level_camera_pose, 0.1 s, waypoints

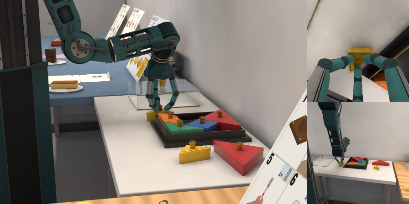R 14 393 1586, 0 100 0, 33 0 -94, 22, tips 0 -19 152, 19 11 152, -15 9 152. Base. Camera 439, 0 23 97, 100 2 0
R503598647500600500533500406022t500500500i500500500m500500500 B500500500

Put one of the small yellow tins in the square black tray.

R503598647501600500533500406015t500504500i498499500m502499499
